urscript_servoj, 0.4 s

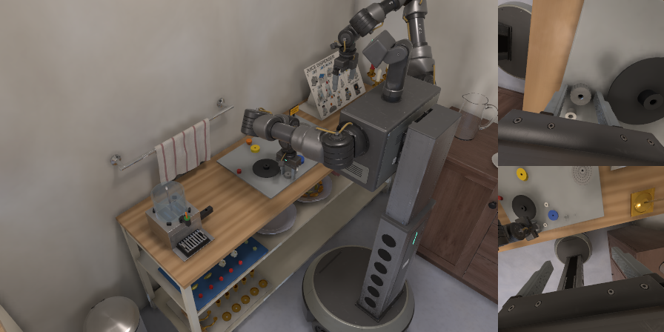R joints 149 29 -121 132 -56 38 -169, 373 -201 1176, 0 0 -100, 0 -100 0, 110. L joints 82 5 -119 95 -61 -11 95, 440 65 767, 0 0 -100, 99 10 0, 50. Torso joints 755. Base. Camera -489 1159 2094, 55 -50 -66, -70 -72 -4
servoj([2.6083, 0.5017, -2.1135, 2.3112, -0.9731, 0.6683, -2.9471]) # right
rq_move(0) # right
servoj([1.4241, 0.0871, -2.0851, 1.6551, -1.0590, -0.1853, 1.6609]) # left
rq_move(140) # left
set_torso([0.755])
set_base([0.000, 0.000, 0.0000])

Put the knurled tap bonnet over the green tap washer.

rq_move(152) # left
